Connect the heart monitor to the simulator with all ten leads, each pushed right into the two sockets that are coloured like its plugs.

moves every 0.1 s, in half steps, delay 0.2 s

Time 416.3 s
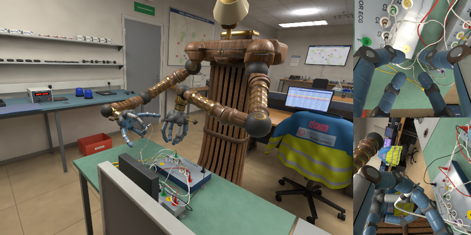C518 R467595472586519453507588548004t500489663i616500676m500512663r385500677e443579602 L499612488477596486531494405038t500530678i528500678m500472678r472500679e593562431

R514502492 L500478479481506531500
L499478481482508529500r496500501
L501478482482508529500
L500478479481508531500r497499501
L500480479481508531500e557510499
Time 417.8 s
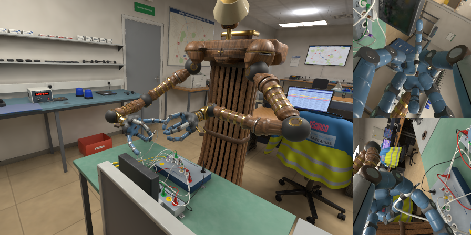C518 R472598466586519453507588548004t500489663i616500676m500512663r384500677e444580599 L492593473413532462527467409038t500529679i529500679m500471679r471500678e630566430

hold
hold
hold
hold
hold
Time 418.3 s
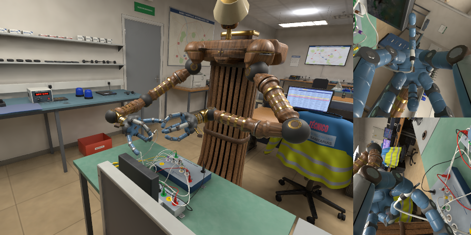C518 R472598466586519453507588548004t500489663i616500676m500512663r384500677e444580599 L491593473411528463527466410038t500529679i529500679m500471679r471500678e630567430

L501500503
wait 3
L486494513501498498500
L467488523501496498500
L453490520499494497500
L449500506
L456510485
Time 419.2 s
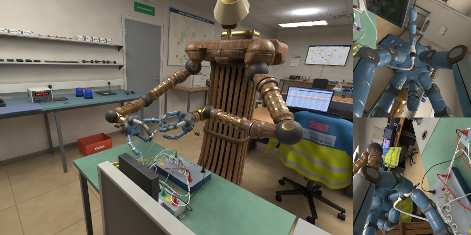C518 R472598466586519453507587548004t500489663i616500676m500512663r384500677e444580599 L484591476413529461529466411038t500529679i529500679m500471679r471500678e620571432

L470516472500498500500t500498500i497500500m500503500r502500500
L482516470t500495500i495500500m500505500r504500500
L489512478i495500500m500505500
L497504489t500495500i494500500m500505500r504500500
L501500498t500495500i494500500m500505500r504500500
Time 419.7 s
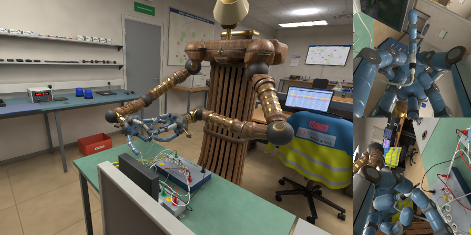C518 R472598466586519453507588548004t500489663i616500676m500512663r384500677e444580599 L476595470414530459530466411030t500525679i525500679m500475679r474500679e616571432

Lt500495500i494500500m500505500r504500500
Lt500495500i494500500m500506500r504500500
Lt500495500i494500499m500506499r505500500
Lt500495500i494500499m500506499r505500500
Lt500495500i499500499m500506499r505500500
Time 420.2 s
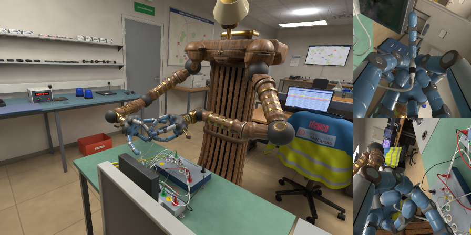C518 R472598466586519453507588548004t500489663i616500676m500512663r384500677e444580599 L476596470414530459530466411016t500518679i517500680m500482680r479500679e616571432

Lt500495500m500503499r505500500
Lt500496498i491500496m501508496r507500497
Lt500487491i478500488m500521487r520500488
Lt500481488i471500483m500529482r527501483
Lt500483489
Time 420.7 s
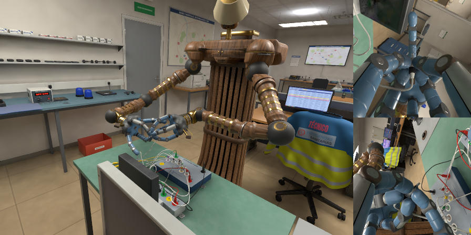C518 R472598466586519453507588548004t500489663i616500676m500512663r384500677e444580599 L476596470414530459530466411009t500513678i513502678m500484679r484499679e616571432

Lm500527483r525500484
Lt500481488i472498481m500530480r528500481
Rt500511491m500481484 Lt500478485i468498476m500534475r532500476
Rt500504497m500493495 Li467498476m500535475r533500476
R502498501t500499500m500501500 Lt500477485i467497475m500535474
Rt500499500
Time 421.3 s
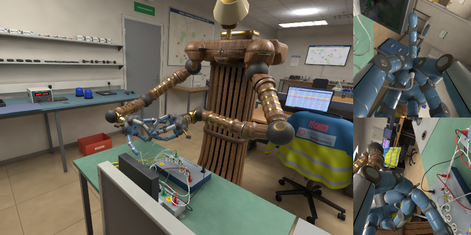C518 R472598466586519452507588548004t500488663i616500676m500512663r384500677e444580599 L476596470414530459530465411006t500512678i511503678m500486679r485500678e616571432

Rt500498500m500502500
Rt500497500m499503500
Rt500493500i505500498m499506500r494500497
Rt500490500i517500491m499510501r482500491
Rt500490500i520500488m499511501r480500489
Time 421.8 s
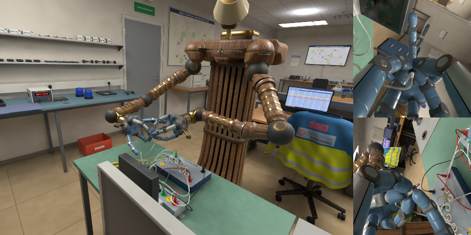C518 R472598466586519453507588548009t500486663i616500676m501514662r384500677e444580599 L476596470414530459530466411006t500512678i511502678m501486679r486500678e616571432

Ri520500488m499509501r481500488 Lt500477484i467499475m497535474
Rt500499500i514500490m500502500r487500490
Rt500502500i510500492m500498500r490500492
Rt500503500i506500495r493500494
R501498503
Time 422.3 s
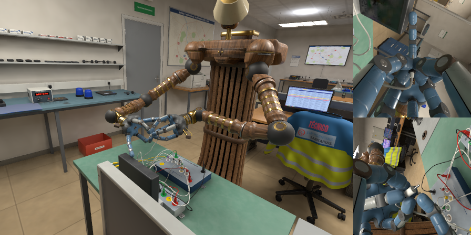C518 R472598466586519453507588548029t500476663i641500662m500525663r360500662e444580599 L476596470414530459530466411006t500511678i511502678m501486679r486500678e616571432

Re495492497
R495498504r499500499
R488496509
R475492516
R465488522
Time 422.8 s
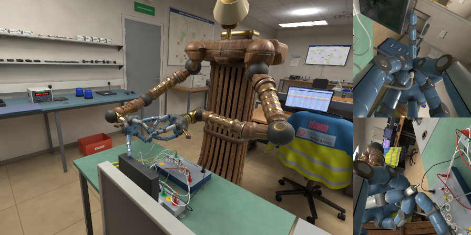C518 R471598467586519453507587548024t500478663i646500658m500522663r355500658e443579600 L476596470414529459530466411006t500511678i511502678m501486679r486500678e616571432

R456488526 L494504503507492499500
R452488529502500501500 L485512506517484498500
R452492529509504509500e478470515 L480520507523480495500
R454500530516508516500e471460528 L480522507524476493500
R453512532521510520500e470456529 L480522507526474494500
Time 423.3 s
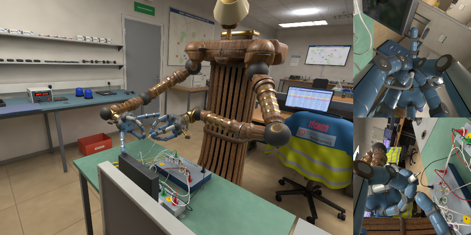C518 R460595473585520452507587549024t500478663i646500658m500522663r354500658e440575604 L473598470417534456537473411006t500511678i511502678m501486679r486500678e611577437

R453524532523510524500e473456529 L478522506526474494500
R454530530523512524500e475456525 L478522504526474494500i467500475m496535474
R456536526523512524500 L478522504526474494500
R459540525525512525500 L478522502526474494500
R461542526525512525500 L478522502525474495500
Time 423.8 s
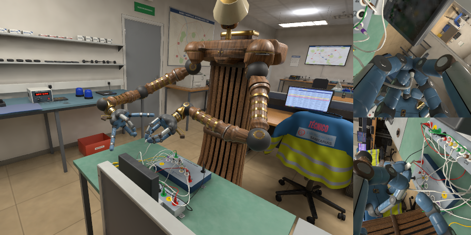C518 R446602481574546451496576565024t500478663i646500658m500522663r354500658e433564613 L467605471432551448556492418006t500512678i511502678m501486679r486500678e597589449

R461542526523512524500 L479520500525474495500e450514534
R462542527525512525500 L479520500525476495500
R461542526525512525500 L480522498526476494500
R462540525525512525500e481454492 L481524497526474494500
R462540525523512524500e482456490 L482524495525474495500
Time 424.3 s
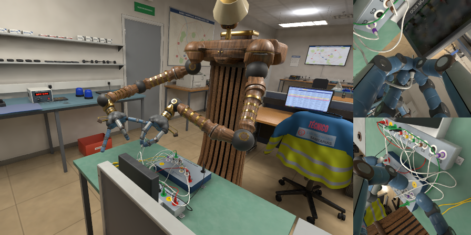C518 R434615488555571457490557582024t500478663i646500658m500522663r354500658e429554617 L461612472447568449574507433006t500512678i511502678m501486679r486500678e584593459

R462542525525512525500e485460485 L482524495525476495500
R462542525525512525500e486464479 L484524496525476495500
R463542523525510525500e489466474 L485526494528476495500
R463544523525510525500e491472466 L488528493528476495500
R463544523525512525500e492472464 L489528492525474495500i467498475m499535474
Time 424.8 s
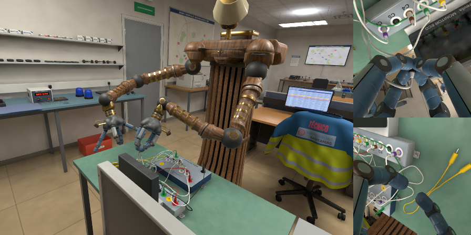C518 R421628496533590471490534593024t500478663i646500658m500522663r354500658e425544615 L456620471463582457588516456006t500512678i511502678m501486679r486500678e574594466

R465548522523512524500e494476460 L490528493525474495500
R470548518523512524500 L491526491525478495500
R483538511517508518500 L495520493518484496500
R493524505511504513500 L498514495513488498500
R498518504509504509500e505516478 L502508496509490500500
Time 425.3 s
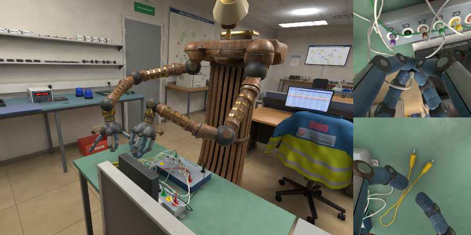C518 R411642502511599489496511599024t500478663i646500658m500522663r354500658e424538606 L453629469477593471597519482005t500511678i511502678m501486679r486500678e567593469

R499516502509504509500e513544484 L501508498507492499500
R502518501507502508500e526586494 L499510497508494498500
R498522504507502508500e539612496 L498512495510492499500
R496536507508504507500e533584489 L498526495513488498500
R499546506508504507500 L500540496513488498500
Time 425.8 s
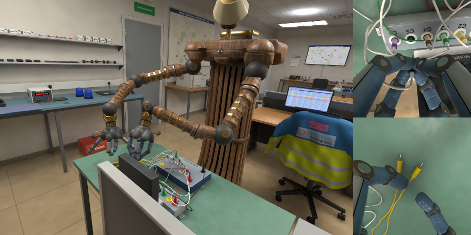C518 R409648503503600496498504600024t500478663i646500658m500522663r354500658e429554605 L452632468481596478598518492005t500511678i511502678m501486679r486500678e566592470

R501530503 L500546496509492500500
L503546499
L504526502
L504506502500500500500
R503498499
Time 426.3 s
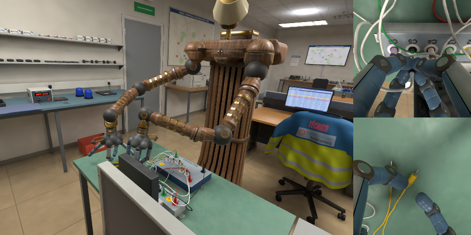C518 R408655504500600500500500600024t500478663i646500658m500522663r354500658e431559603 L452643467483597484599517500005t500511678i511502678m501486679r486500678e566594473

hold
hold
L503498499
hold
L504498497
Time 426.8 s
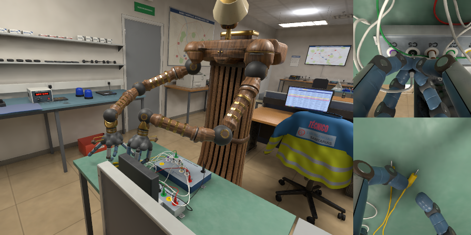C518 R408655504500600500500500600024t500478663i646500658m500522663r354500658e431559603 L451643467484597484599517501005t500511678i511502678m501486679r486500678e566594473

hold
hold
hold
hold
hold
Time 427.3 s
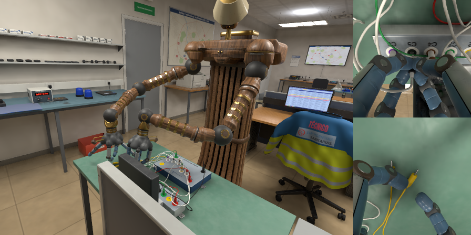C518 R408655504500600500500500600024t500478663i646500658m500522663r354500658e431559603 L452643467484597484599517501005t500511678i511502678m501486679r486500678e566594473

hold
hold
hold
hold
hold
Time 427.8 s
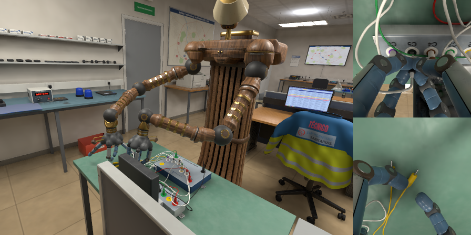C518 R408655504500600500500500600024t500478663i646500658m500522663r354500658e431559603 L452643467484597484599517501005t500511678i511502678m501486679r486500678e566594473

hold
hold
R501514503500498500500 L505488503493502512500
R498532504500496500500 L507480504489502521500
R501540503499496502500 L503484499491502516500
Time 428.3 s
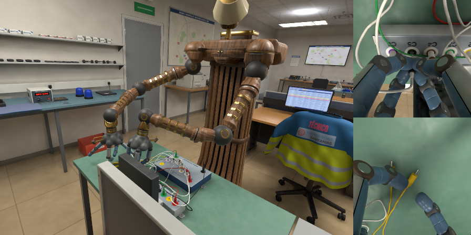C518 R408655504500600500500500600024t500478663i646500658m500522663r354500658e432560602 L451643467482597484598518500005t500511678i511502678m501486679r486500678e568596473

R502536501 L492492493
R502530501500498500500e507512483 L492508493
R500522500t500503500m500497500e503504486 L499520497
Rt500505500m500495500 L503518499
L504512500
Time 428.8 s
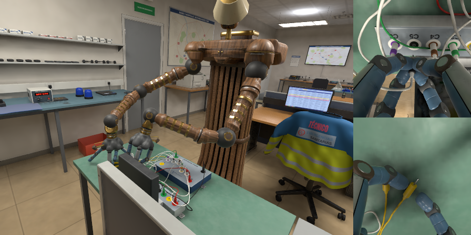C518 R407665504500600500497500600024t500478663i646500658m500522663r354500658e434564600 L450642466474594479596527498005t500511678i511502678m501486679r486500678e571598474

Rt500505500m500495500 L504506502
Rt500505500m500495500 L505502503
Rt500505500m500495500 L512500507
Rt500505500m500495500 L522500514
Rt500502498m500496497 L529498518e519510503
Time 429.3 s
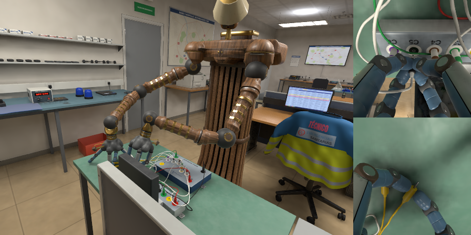C518 R407666504500600500497500600010t500486663i646500658m500515663r354500658e434564600 L451645467473594479596527498005t500511678i511502678m501486679r486500678e572599475

Rt500507493i497500503m500487489r505500505 L530498521e519510503
Rt500512488i493500506m500479481r508500506 L528498520
Rt500514488i492500506m501478480 L528500520
Ri492500506m502479483r510500508 L529500518
Rt500513490i492500506r506500504 L525498516
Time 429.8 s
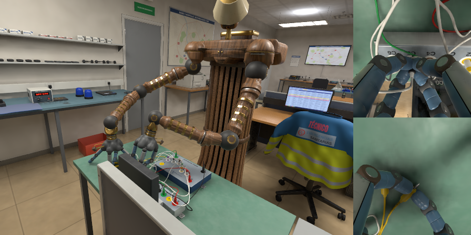C518 R407666504500600500497500600004t500488661i642500661m498512661r360500663e434564600 L457645472473594479596527498005t500511678i511502678m501486679r486500678e578604477

Ri492500505r505500504 L517498511
Ri492500505
Ri492500505r503500502 L504500502
Ri492500505 L500500500
L487492491
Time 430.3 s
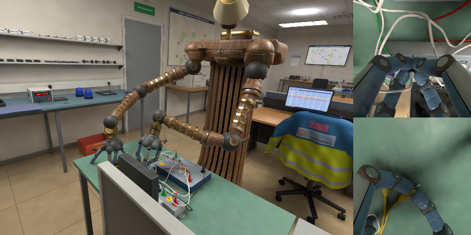C518 R407666504500600500497500600004t500489661i633500668m498512662r368500669e434563600 L461645474473594479596527498005t500511678i511502678m501486679r486500678e581606479

L475486479
Ri492500505 L467488473
L467496473
L474498481
Ri492500505m503479482 L486496488
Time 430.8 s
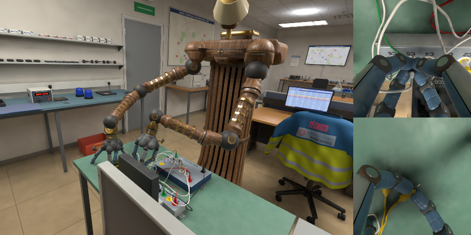C518 R407665504500600500497500600004t500489661i631500669m498512662r369500669e434563600 L455643470474594479596526498005t500511678i511502678m501486679r486500678e574601476

L496496495
L501498498
hold
hold
hold
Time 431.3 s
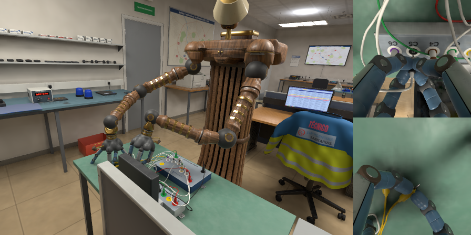C518 R407665504500600500497500600004t500489661i630500670m498512662r369500669e434563600 L452643468473594479596527498005t500511678i511502678m501486679r486500678e573599475

L503504499502500501500
L504510497
L504512497
L502510501
L502508501
Ri492500505m504479483 L502506501
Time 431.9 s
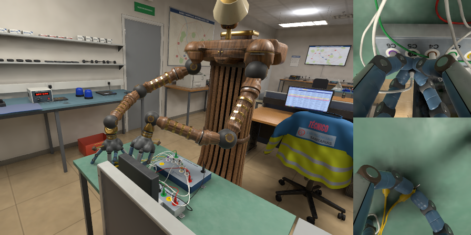C518 R407665504500600500497500600004t500489661i630500670m498512662r369500669e434563600 L452646467473594480596527498005t500511678i511502678m501486679r486500678e573600475

L503510499
L503514499
L503518499
L502518501
L502522501
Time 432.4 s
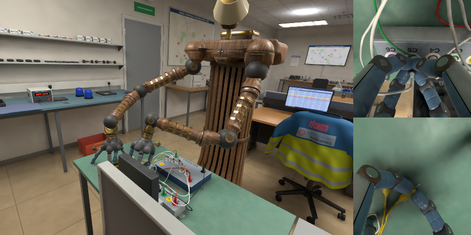C518 R407665504500600500497500600004t500489661i630500670m499512662r369500670e434563600 L452648468473594480596527498005t500511678i511502677m501486679r486500678e574601476

L503524499
L503520499
hold
hold
L503514499t500481487i471499479m499532477r529501479e497496494
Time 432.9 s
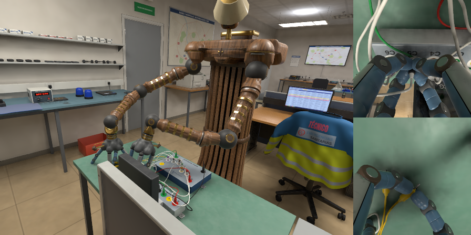C518 R407665504500600500497500600004t500489661i629500670m499512662r369500670e434563600 L452649468473594480596528498005t500511677i511501677m501486679r486499678e574601477

L503512499t500493494i486499490m499517489r515501490
L501510498t500507500i505499499m499498498r498501499
L503508499t500511501i512498501m499491500r492501501
L503506499t500512503i513498503m498490501r491500502
L503500499t500513504i515497504m498491501r491500502
Lt500514505i516496506m499497501r497500501
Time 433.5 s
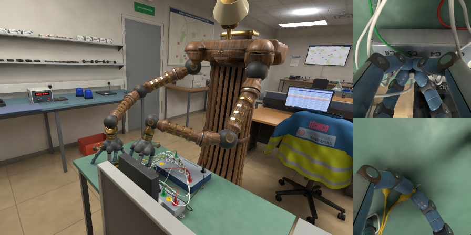C518 R407665504500600500497500600004t500489661i629500670m499512662r369500670e433563600 L452650468473594480596527498013t500514675i513503674m501482678r482500677e574601476

Lt500513505i517494506
Lt500508504i512495506
Lt500500501i503496502m501505497r506500497
R504502502t499513489m505480483r502500501 Lt500496499i496496500m501510495r511500495
R504484502 L504500502t500494497i494496497m500512493r512500493
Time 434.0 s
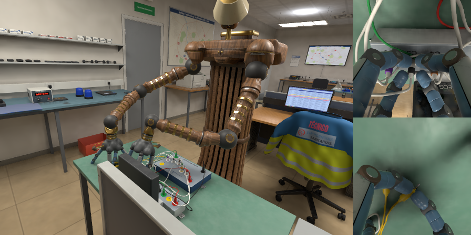C518 R407665504500600500497500600004t500489661i629500670m499512662r369500670e433563600 L452650467473594480596527498023t500520677i517504675m500477679r477500679e574601475

R504460502 L503494504t500496498i495498498m500508496r508500496
R503434504496500498500t499513489i495500503 L504480505t500499500i499499500m500504498r502500499
R506414506492498493500e483468527 L509462509i501499501m500502499r501499500
R508400511485494485500e484468542 L513444514501498498500t500505502i505499502m500497501r497499501
R508396514479490480500e489478553 L516430518505498496500t500511503i512500504m500489504r489499503
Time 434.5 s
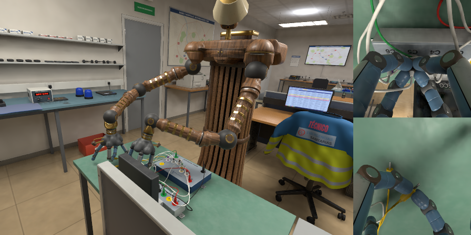C518 R407653505502600497496503600004t500489661i622500675m499512662r376500674e431559606 L452646468473594480596527498011t500516675i514500674m500485674r485501675e574600475

R508396518477488476500e496488557 L516418520509500487500t500515503i517500504m500485504r484500504
R512398520477488476500e499492552 L521414525516500479500m500487503
R513398523477490476500e502492551 L528418536518500476500
R514400524477490476500e504496548 L536432547518500476500
R516398525475490475500e505500541 L533454540515500481500e468470487
